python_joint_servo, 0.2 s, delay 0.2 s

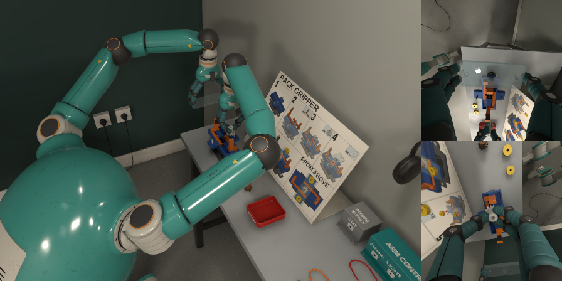R joints 140 52 -75 81 109 -104 -89, 551 -74 156, -1 0 -100, -89 46 1, 4, tips 0 -12 145, 12 10 146, -12 9 146. L joints 152 48 -101 66 -59 94 27, 608 97 151, -1 0 -100, 95 -32 -1, 107, tips 0 62 146, 12 -62 147, -12 -62 147. Torso joints 268. Base. Camera -137 -699 946, 51 53 -68, 72 -69 0
right.servo_j([2.450, 0.900, -1.310, 1.414, 1.899, -1.809, -1.560])
right.gripper.move(0.004)
right.move_thumb(0.000, -0.012, 0.145)
right.move_index(0.012, 0.010, 0.146)
right.move_middle(-0.012, 0.009, 0.146)
left.servo_j([2.647, 0.846, -1.761, 1.153, -1.033, 1.632, 0.475])
left.gripper.move(0.107)
left.move_thumb(0.000, 0.062, 0.146)
left.move_index(0.012, -0.062, 0.147)
left.move_middle(-0.012, -0.062, 0.147)
torso.move(0.268)
base.move(0.000, 0.000, 0.000)

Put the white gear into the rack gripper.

right.servo_j([2.405, 0.767, -1.318, 1.326, 1.840, -1.751, -1.678])
right.gripper.move(0.000)
right.move_thumb(0.000, -0.004, 0.142)
right.move_index(0.012, 0.002, 0.143)
right.move_middle(-0.012, 0.002, 0.143)
left.servo_j([2.646, 0.846, -1.761, 1.154, -1.033, 1.631, 0.476])
left.gripper.move(0.092)
left.move_thumb(0.000, 0.048, 0.148)
left.move_index(0.012, -0.052, 0.148)
left.move_middle(-0.012, -0.052, 0.148)
